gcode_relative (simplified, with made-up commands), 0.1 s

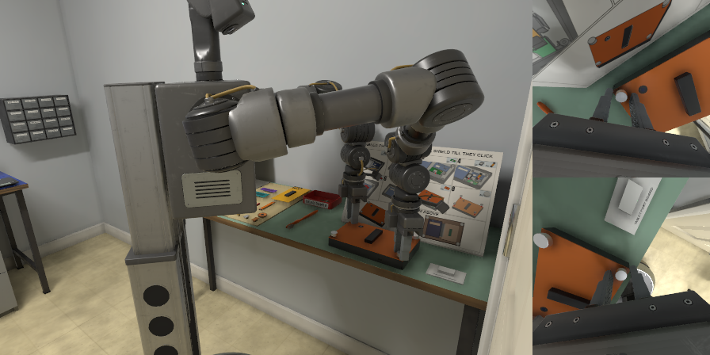R 512 -99 846, 0 0 -100, -13 -99 0, 30. L 468 128 847, 0 -1 -100, -3 -100 1, 30. Base. Camera 83 -805 1299, 11 95 -30, 99 -13 -4

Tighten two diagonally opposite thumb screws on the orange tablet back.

T1 G91 G1 X0.2 Y-0.3 Z0.7 A-0.1 B0.0 C12.9 S30.3
T2 G91 G1 X-0.2 Y0.5 Z0.0 A0.1 B0.1 C13.0 S30.3
